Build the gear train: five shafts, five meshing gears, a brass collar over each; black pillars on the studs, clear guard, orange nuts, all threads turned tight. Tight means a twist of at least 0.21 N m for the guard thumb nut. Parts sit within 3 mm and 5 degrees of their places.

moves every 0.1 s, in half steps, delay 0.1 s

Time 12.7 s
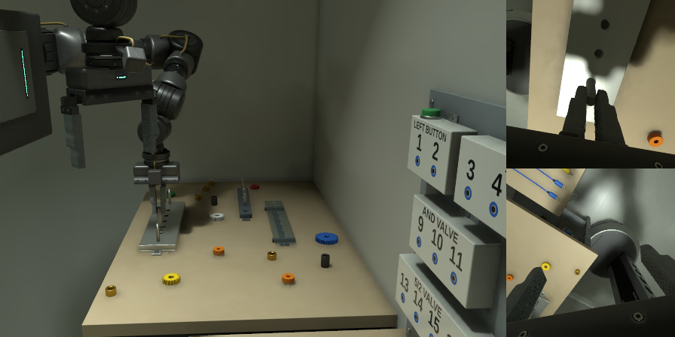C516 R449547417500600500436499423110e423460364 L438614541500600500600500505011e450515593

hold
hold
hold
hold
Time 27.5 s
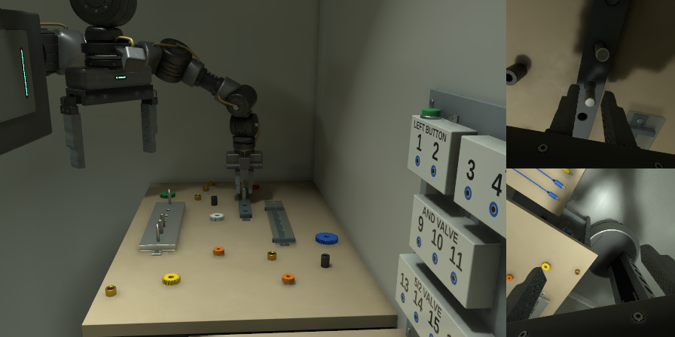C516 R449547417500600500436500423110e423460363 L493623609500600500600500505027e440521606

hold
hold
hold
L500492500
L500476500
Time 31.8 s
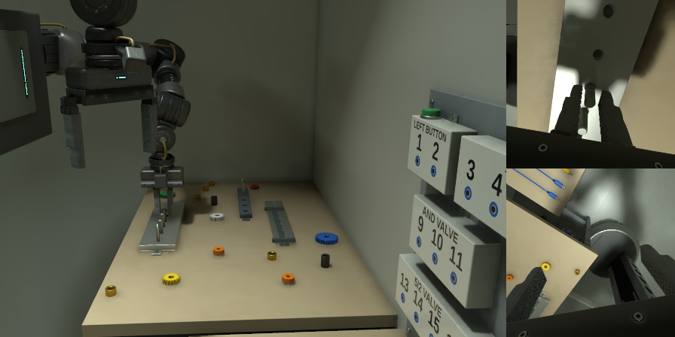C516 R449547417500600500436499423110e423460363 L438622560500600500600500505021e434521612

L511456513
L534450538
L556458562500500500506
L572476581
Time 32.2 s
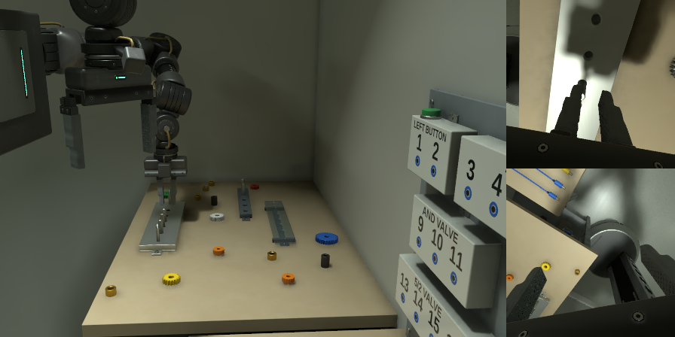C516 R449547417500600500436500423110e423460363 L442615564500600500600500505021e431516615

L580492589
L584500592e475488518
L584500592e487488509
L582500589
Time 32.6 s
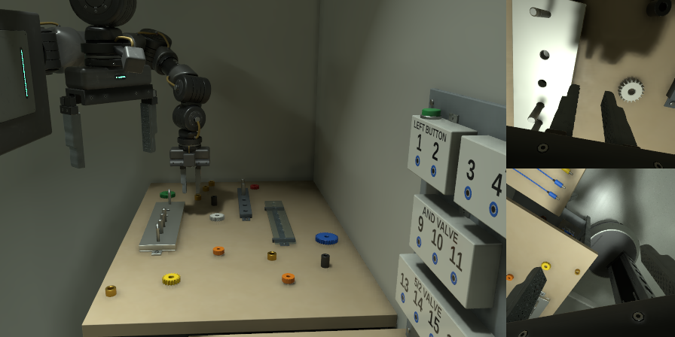C516 R449547417500600500436500423110e423460363 L457613581500600499600500505027e424513621

L582498591
L584498592
L584500592
L582500589
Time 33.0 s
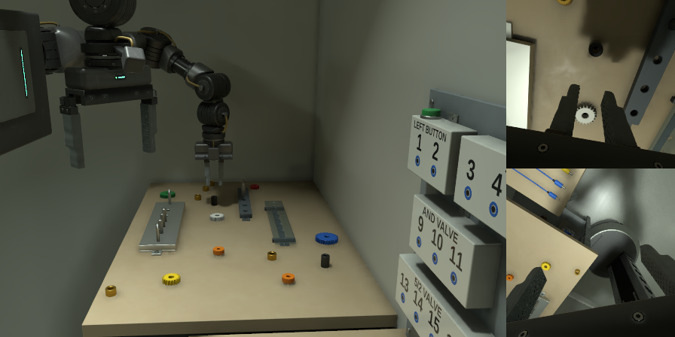C516 R449547417500600500436500423110e423460363 L473613598500600499600500505027e424512621

L582500589
L582498589
L570506574
L547520551
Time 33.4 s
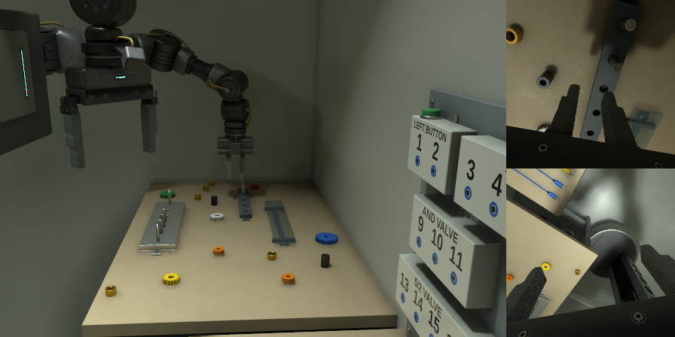C516 R449547417500600500436500423110e423460363 L488612616500600499600500505027e432514614

L523526524
L508518510
hold
hold
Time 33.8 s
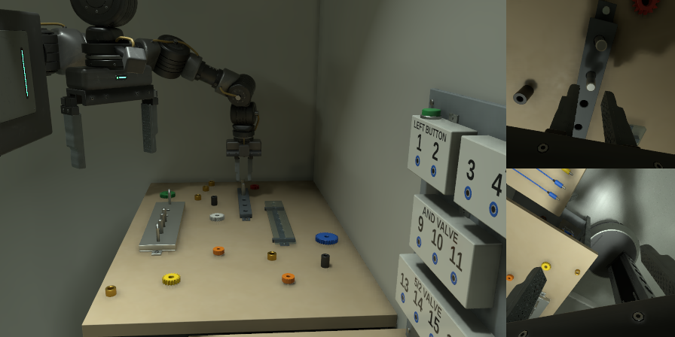C516 R449547417500600500436499423110e423460363 L493616621500600500600500505027e438518608

hold
L500510500
L500522502
L499532504
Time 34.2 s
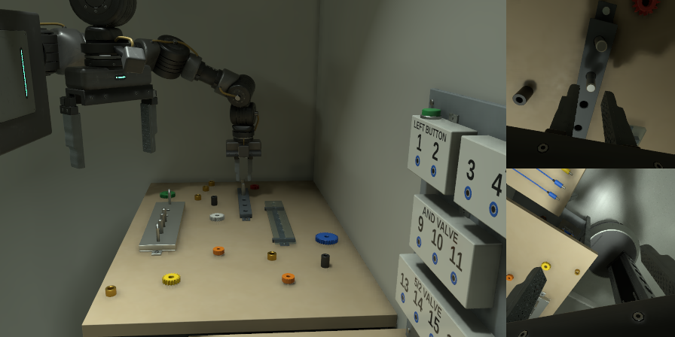C516 R449547417500600500436500423110e423460363 L492617621500600500600500505027e438518608

L499534504
L500526502
L500516502
hold
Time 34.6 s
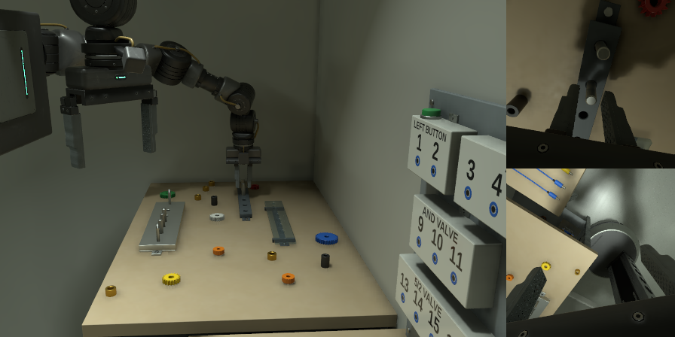C516 R449547417500600500436499423110e423460363 L492623621500600500600500505027e439522607

hold
hold
L500498500500500500473
hold
L500500500
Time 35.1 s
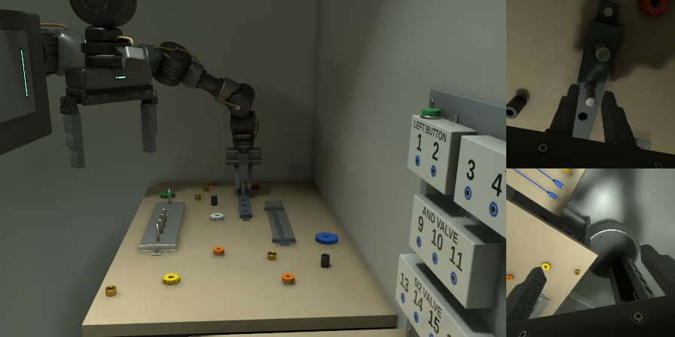C516 R449547417500600500436500423110e423460363 L492623621500600500600500505020e440523606

hold
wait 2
L500492500
L498476500
L488458491
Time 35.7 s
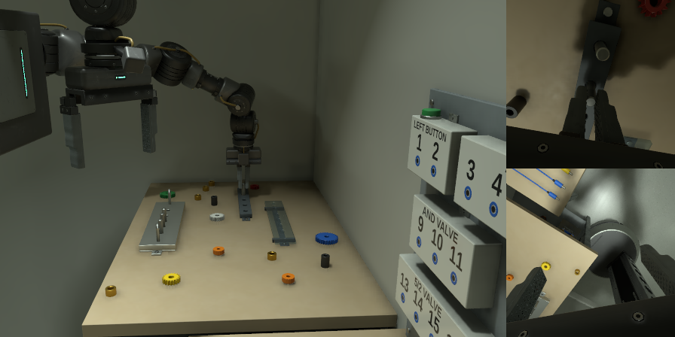C516 R449547417500600500436500423110e423460363 L492623621500600500600500505011e440523606

L470444474
L446450451
L426468434
L416488425
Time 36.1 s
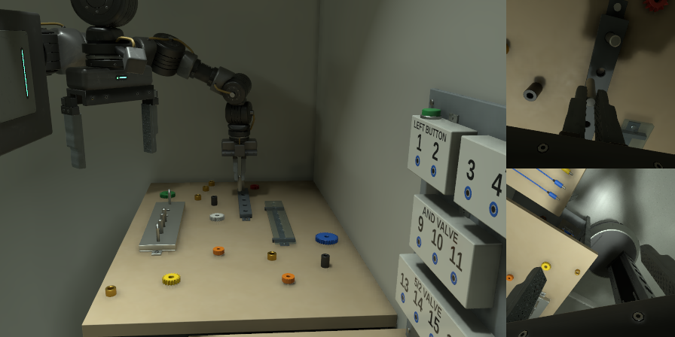C516 R449547417500600500436499423110e423460363 L488614617501600500600499505011e433515614

L413496422
L415496422
L415496420
L413496420
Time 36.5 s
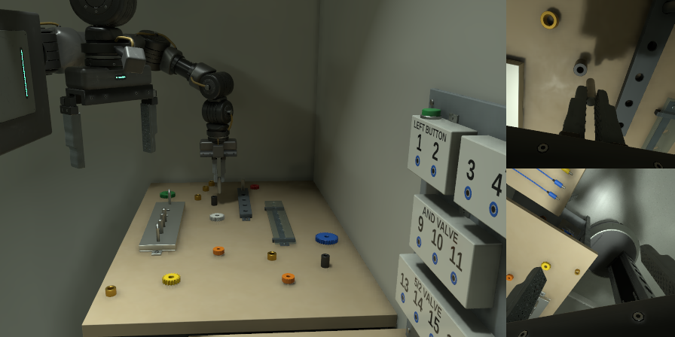C516 R449547417500600500436499423110e423460363 L472612603501600500600499505011e422514622

L411496419
L413496422e490500506
L415498422e500500500
L414498424e510498492
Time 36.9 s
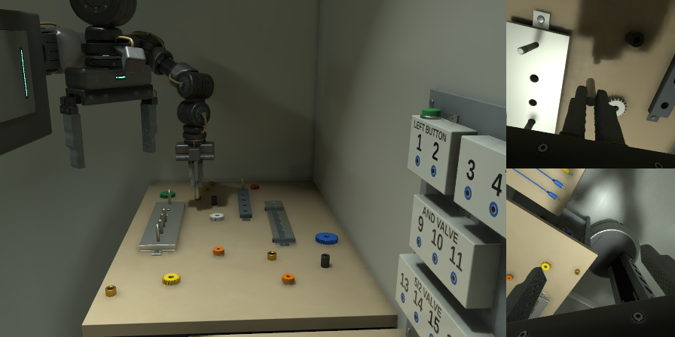C516 R449547417500600500436499423110e423460363 L456611588501600500600499505011e417514625

L416498425e515508489
L428504436e523508483
L451518456e520518485
L477524478
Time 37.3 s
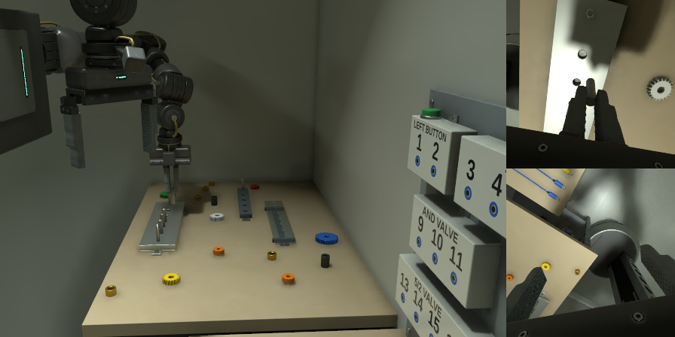C516 R449547417500600500436500423110e423460363 L440611574501600500600499505011e420515624

hold
hold
hold
hold
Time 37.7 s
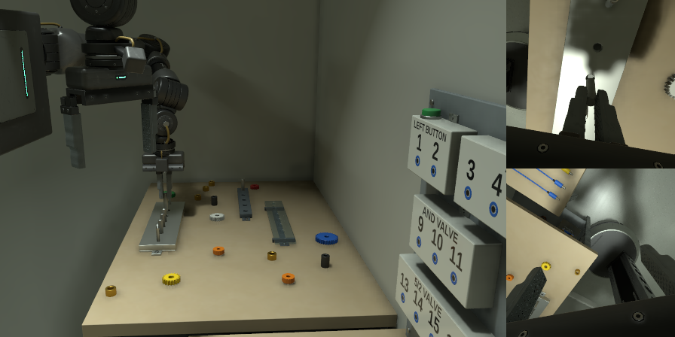C516 R449547417500600500436499423110e423460363 L438614571500600500600500505011e421517622

L499512498
L501524496
L501530496
L500526498
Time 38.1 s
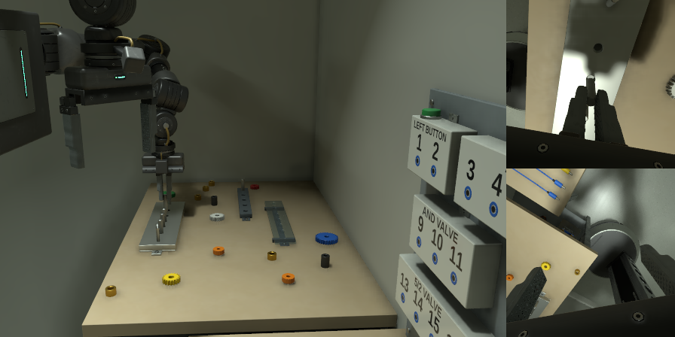C516 R449547417500600500436500423110e423460363 L437616571500600500600500505011e422518622

L498524500
L500524500
L498516500
L500508500
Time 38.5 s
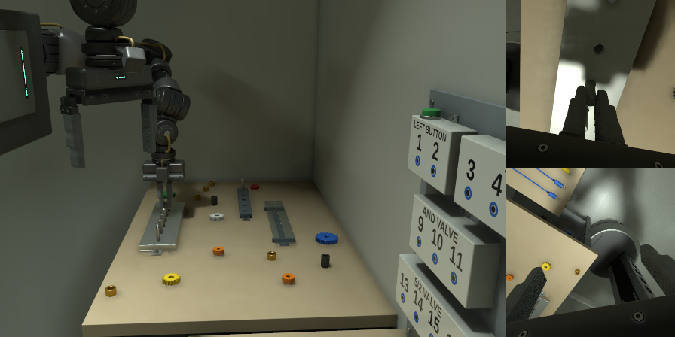C516 R449547417500600500436500423110e423460363 L438621570500600500600500505011e423521621

hold
L500502500
hold
L500502500500500500510
hold
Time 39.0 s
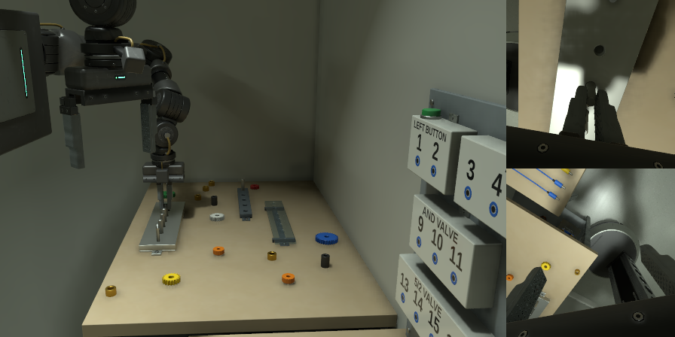C516 R449547417500600500436500423110e423460363 L438622570500600500600500505011e423522621

hold
hold
L500488500
L500470500
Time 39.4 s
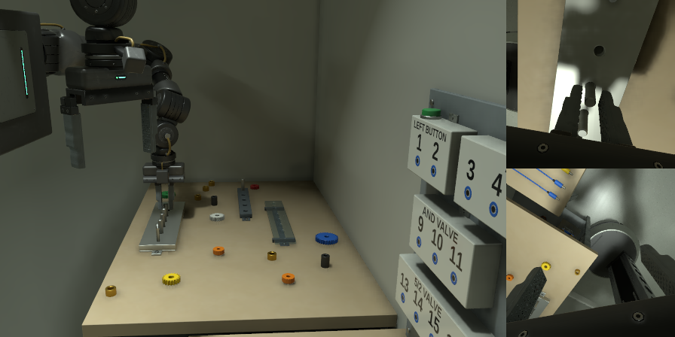C516 R449547417500600500436499423110e423460363 L438622571500600500600500505021e423522621

L513456514
L535452540
L559462567500498500506
L573480585e468476521
